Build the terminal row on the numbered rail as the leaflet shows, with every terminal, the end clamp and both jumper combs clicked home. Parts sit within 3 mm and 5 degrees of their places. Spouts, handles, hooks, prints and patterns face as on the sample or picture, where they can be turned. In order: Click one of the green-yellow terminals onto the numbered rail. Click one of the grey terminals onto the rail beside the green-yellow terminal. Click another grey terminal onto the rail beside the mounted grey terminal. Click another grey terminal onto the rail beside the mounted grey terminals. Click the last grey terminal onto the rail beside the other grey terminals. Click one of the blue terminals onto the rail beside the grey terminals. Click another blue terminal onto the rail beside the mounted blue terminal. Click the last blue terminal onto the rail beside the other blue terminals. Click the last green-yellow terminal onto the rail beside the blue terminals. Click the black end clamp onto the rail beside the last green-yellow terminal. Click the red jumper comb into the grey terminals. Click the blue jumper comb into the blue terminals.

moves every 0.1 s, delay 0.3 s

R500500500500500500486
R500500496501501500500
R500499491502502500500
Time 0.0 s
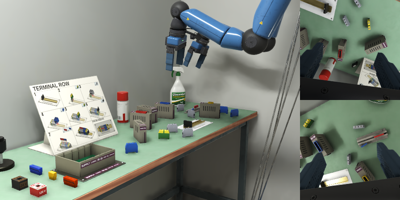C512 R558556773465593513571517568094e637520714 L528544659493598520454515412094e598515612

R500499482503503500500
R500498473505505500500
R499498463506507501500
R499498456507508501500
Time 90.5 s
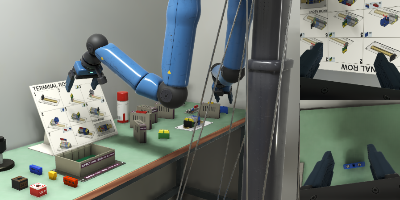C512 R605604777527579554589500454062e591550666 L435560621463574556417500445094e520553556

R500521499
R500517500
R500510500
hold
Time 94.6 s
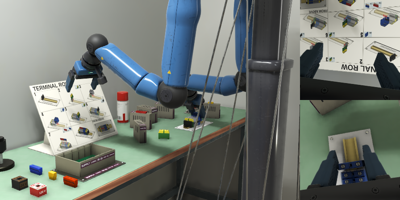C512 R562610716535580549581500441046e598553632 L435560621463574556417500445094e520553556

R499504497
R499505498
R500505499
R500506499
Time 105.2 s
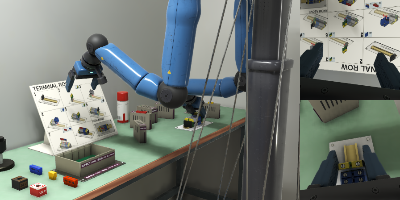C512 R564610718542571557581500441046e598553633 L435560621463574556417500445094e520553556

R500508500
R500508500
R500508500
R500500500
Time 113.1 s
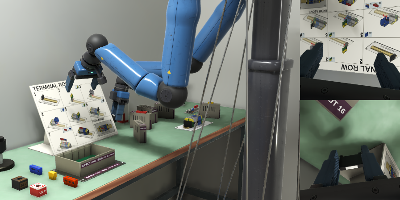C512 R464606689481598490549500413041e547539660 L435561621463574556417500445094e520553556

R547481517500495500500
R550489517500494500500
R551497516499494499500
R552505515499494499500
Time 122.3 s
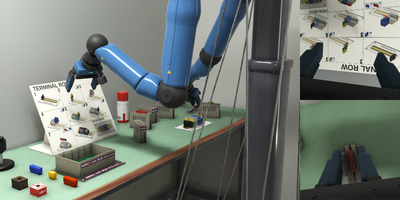C512 R569612791542571557581500441031e570534692 L435560621463574556417500445094e520553556

hold
R500499500
hold
hold
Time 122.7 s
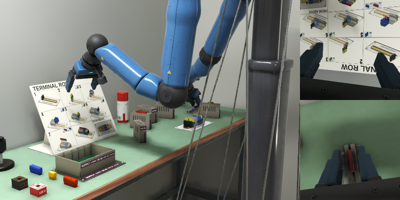C512 R569613791542571557581500441030e570533692 L435560621463574556417500445094e520553556

hold
hold
R500495500
R500490499
R499486495
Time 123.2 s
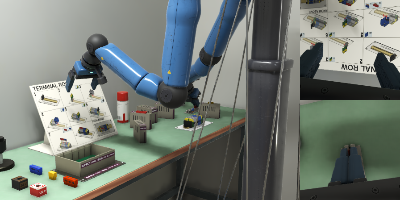C512 R569612791542571557581500441004e570534692 L435560621463574556417500445094e520553556

R498483490
R494482474
R490482458499501500500
R489483450
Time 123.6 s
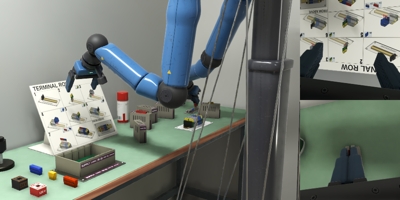C512 R568608790542571557581500441004e571536688 L435560622463574556417500445094e520553556

R489485448
R490487447500501499500
R491489448
R494491447
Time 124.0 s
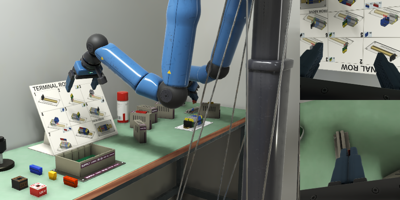C512 R564600772542571556580500440004e575546671 L435560621463574556417500445094e520553556

R497493446500501499500
R499496446
R499499446
R497502446500499500500
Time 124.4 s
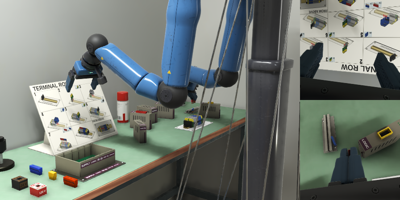C512 R560595748542571556580500440004e581552653 L435561622463574556417500445094e520553556

R494504446
R490505447
R488507450500500500500
R490508462
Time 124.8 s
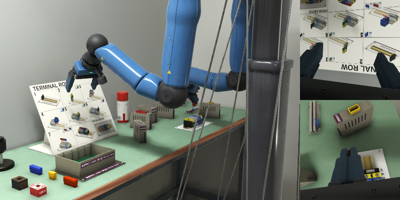C512 R559595724542571557580500441004e592554639 L435560621463574556417500445094e520553556

R493509477
R496510489
R498510497
R500506500500499500500
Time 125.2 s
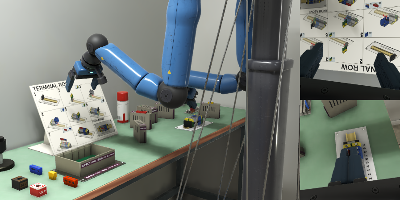C512 R554597706542570557581500441004e600553634 L435560621463574556417500445094e520553556

hold
R500500500
hold
hold
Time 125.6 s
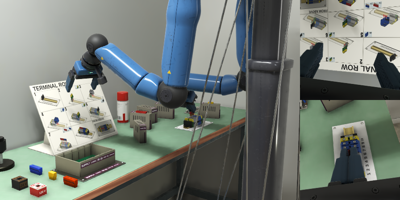C512 R554601704542570557581500441004e600553634 L435560622463574556417500445094e520553556

R499502500500501501500
R499505500
R500505500
R500505500
R500505500
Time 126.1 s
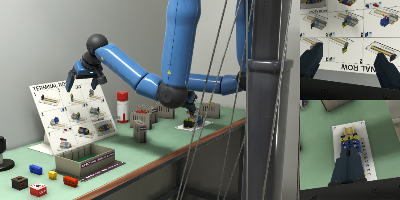C512 R553601704542571557580500441004e600553635 L435560621463574556417500445094e520553556

R500505500
R500506500
R500506500
R500505500
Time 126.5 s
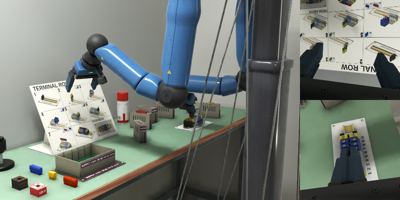C512 R553603704542571557581500441004e600553635 L435560621463574556417500445094e520553556

R500508500
R500510500
R500500500
hold
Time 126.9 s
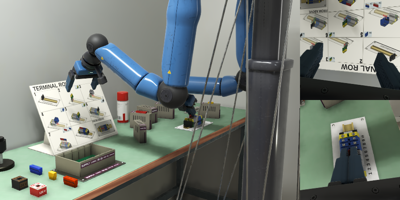C512 R553605704542570558580501440004e599553635 L435560621463574556417500445094e520553556

hold
hold
hold
hold
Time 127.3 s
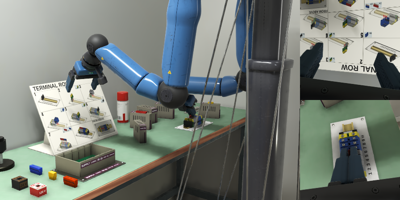C512 R554605704542570557580500441004e599553635 L435561622463575556417500445094e520553556

R499499500
hold
R499498500
hold
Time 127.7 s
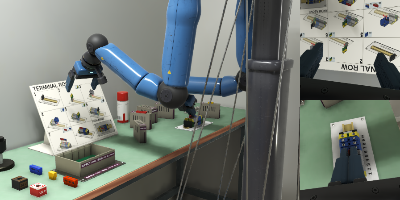C512 R554605704542570557580500441004e599553635 L435560621463574556417500445094e520553556

hold
R500500500
hold
hold
hold
R500500500500500500516
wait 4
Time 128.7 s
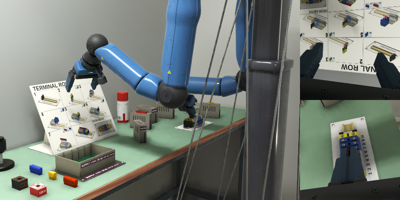C512 R554605704542570557580500441004e599553635 L435560621463574556417500445094e520553556

hold
R500498500500500500510
R500493500
R500489502499499500500
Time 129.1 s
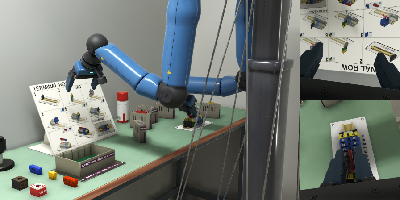C512 R553605704542570557580500441020e599553635 L435560621463574556417500445094e520553556

R500488508499498500500
R501489519500496500500
R501492535501495500500
R501495546500495500500
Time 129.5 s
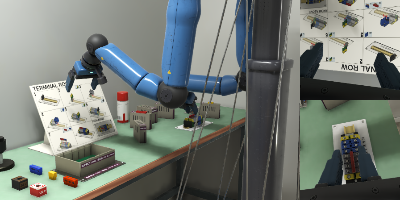C512 R553602705541571557581500442030e600553635 L435560621463574556417500445094e520553556

R501497549500495500500
R500498549501495500500
R500498549501495500500
R501499550500495500500
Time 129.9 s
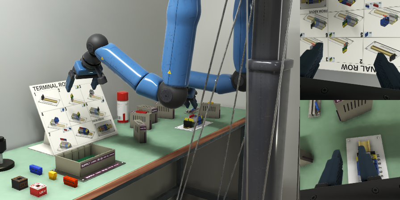C512 R554599724536571560585500448030e593553637 L435560621463574556417500445094e520553556

R502501550500495500500
R503503549501495500500
R505505548501495500500
R508507547500495500500
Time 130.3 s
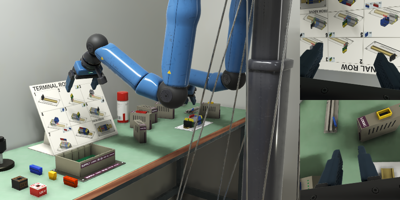C512 R555598743533571562589500453030e587553644 L435560621463574556417500445094e520553556

R512509546500495500500
R513510540500495501500
R509510527500495501500
R505509514
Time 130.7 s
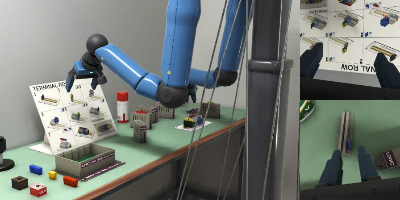C512 R558601764528571565592500460030e581551656 L435560621463574556417500445094e520553556

R502509504
R500507501501499500500
hold
R500501499
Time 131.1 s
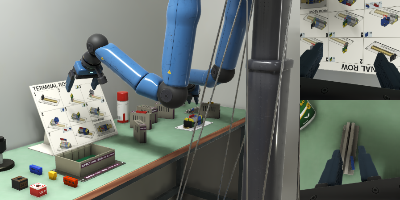C512 R562605775525571566594500465030e580549664 L435560622463574556417500445094e520553556

hold
hold
R500501500500500500487
R500502500500501500500
R500503500
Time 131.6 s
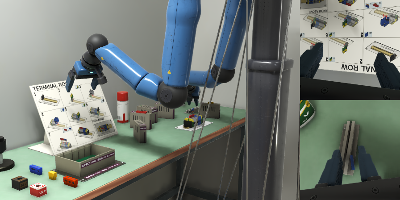C512 R562607775524571567594501466030e580549664 L435560621463574556417500445094e520553556

R500504499500501500500
R500508499
R500511499
R500510500
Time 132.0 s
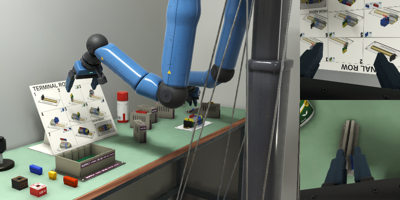C512 R562608775525570566594500465017e580549665 L435560621463574556417500445094e520553556

R500507500
R500503500
hold
hold
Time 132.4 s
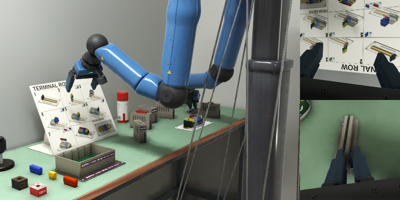C512 R562612774525570566593500464017e579549666 L435560621463574556417500445094e520553556

R500499500500501500482
hold
hold
hold
hold
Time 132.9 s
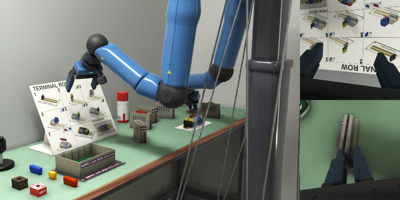C512 R562613774525570566593500464017e579549666 L435560621463574556417500445094e520553556

hold
R500498500
R500494500
R500489498
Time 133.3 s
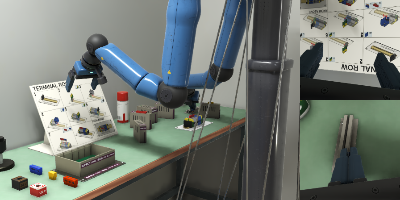C512 R562613774526570566593500463005e579548666 L435560621463574556417500445094e520553556

R500485496499502500500
R499482485499505500500
R496481469499507499500
R494483457499507499500
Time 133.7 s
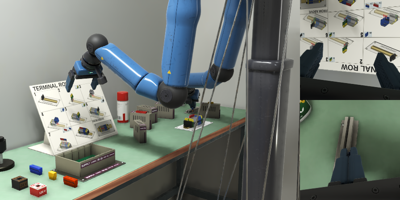C512 R562610774526571566593500463004e579549665 L435560621463574556417500445094e520553556

R494485451500507499500
R495488449500506499500
R496492449500506500500
R498495449500506500500
